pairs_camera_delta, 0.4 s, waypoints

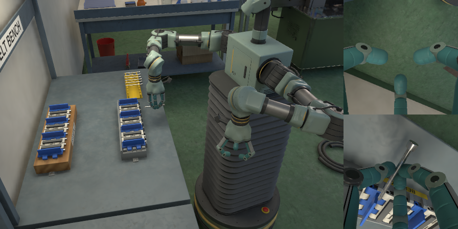R -79 -43 1520, 1 81 58, 18 57 -80, 3, tips 0 -17 146, 6 2 147, -6 2 148. L 227 144 1088, 1 82 58, 26 -56 79, 36, tips 0 26 132, 23 -13 132, -22 -13 132. Base. Camera 942, -1 -81 -58

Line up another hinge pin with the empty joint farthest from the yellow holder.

R: position x=+14 y=+81 z=-94 rotation rx=-0.5 ry=-0.6 rz=-0.1 grip=-3 thumb thumb_x=+0 thumb_y=+4 thumb_z=-1 index index_x=-8 index_y=-2 index_z=-4 middle middle_x=+9 middle_y=-4 middle_z=-5 | L: position x=+0 y=+0 z=+0 grip=-1 thumb thumb_x=+0 thumb_y=+1 thumb_z=+0 index index_x=+0 index_y=+0 index_z=+0 middle middle_x=+0 middle_y=+0 middle_z=+0 | base forward=+0 left=+0 turn_left=+0.0
